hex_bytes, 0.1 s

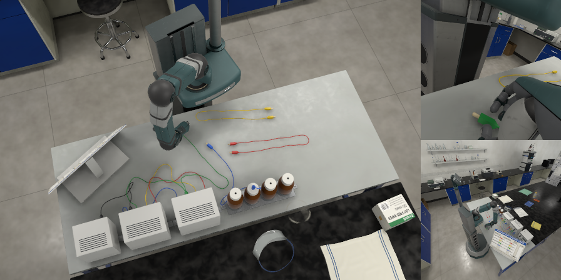R -209 1936 918, -23 94 25, 73 0 68, 13, tips 17 27 107, 18 67 108, 6 43 74. Base. Camera 1943, -3 91 41, 100 3 0

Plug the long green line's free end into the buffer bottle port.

7EF80082D800800800DCC800800800800800800800800800800800800
